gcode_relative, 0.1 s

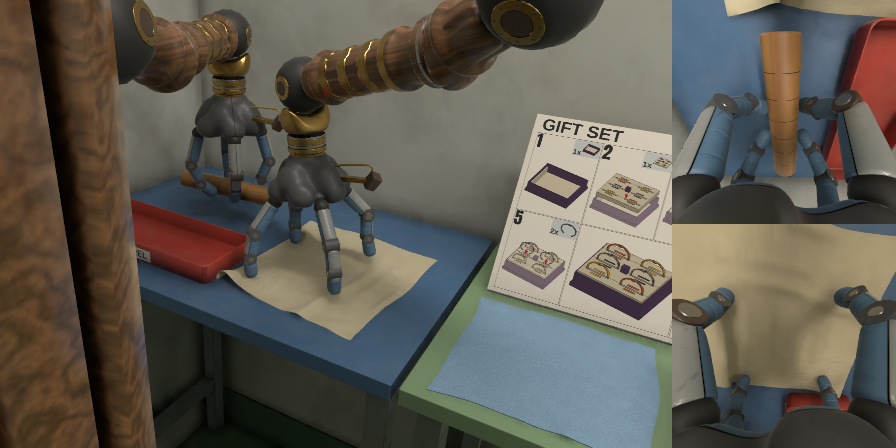R 536 102 25, 1 -11 -99, -76 64 -8, 184, tips 0 -98 179, 99 0 179, -4 105 178, -105 3 178. L 617 344 68, 0 0 -100, -68 -74 0, 56, tips 0 39 178, 38 -4 178, 3 -37 178, -38 3 178. Base. Camera -175 -326 466, 80 44 -41, 50 -86 6

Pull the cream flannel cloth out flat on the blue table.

T1 G91 G1 X0.2 Y-1.2 Z-0.6 A0.0 B0.0 C0.0 S195.4
T2 G91 G1 X0.0 Y0.0 Z0.0 A0.0 B0.0 C0.0 S41.6
